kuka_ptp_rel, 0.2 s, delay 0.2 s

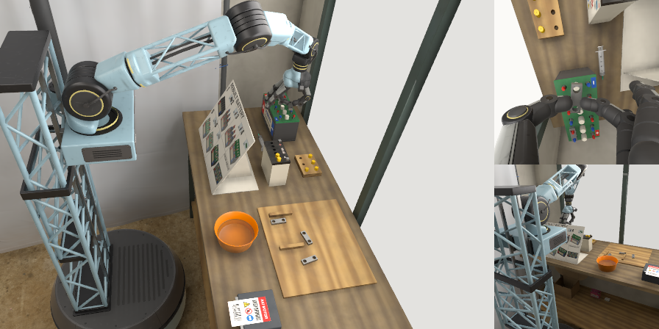R joints 3 65 43 73 -43 62 -124, 817 290 200, -6 1 -100, -98 19 6, 11, tips 0 -19 158, 30 100 173, 0 16 160, -30 100 174. Torso joints 657. Base. Camera 257 -1061 1168, 20 70 -68, 98 -21 8

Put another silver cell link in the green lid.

PTP_REL {A1 -3.45, A2 3.35, A3 0.10, A4 -6.21, A5 -0.32, A6 2.06, A7 -3.80}
GRIP(0.0)
